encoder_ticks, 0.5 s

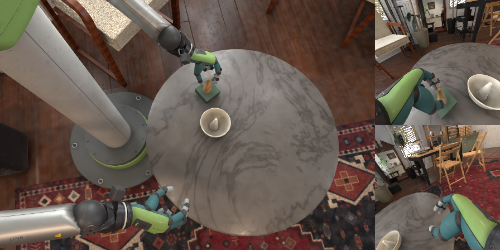R joints -24 33 -16 96 -16 -6 106, 391 -244 234, 39 65 -65, 86 -52 0, 38, tips 15 20 124, 24 73 125, 6 73 125, -10 40 66, -21 39 60. L joints -11 10 -18 71 -30 -17 89, 408 178 91, 25 -40 -88, -85 -52 0, 29, tips 15 -25 124, 24 -68 126, 6 -68 125, -10 -40 66, -22 -39 60. Camera 420 -251 930, -6 28 -96, 98 21 0
1773,2426,1863,3143,1862,1976,3251,38,15,20,124,24,73,125,6,73,125,-10,40,66,-21,39,60,1924,2166,1848,2861,1701,1853,3057,29,15,-25,124,24,-68,126,6,-68,125,-10,-40,66,-22,-39,60

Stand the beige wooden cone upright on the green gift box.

1773,2426,1863,3143,1862,1977,3251,38,15,20,124,24,73,125,6,73,125,-10,40,66,-21,39,60,1809,2286,1853,3043,1824,1888,3078,60,15,-9,124,24,-85,126,6,-84,125,-10,-41,66,-21,-39,59
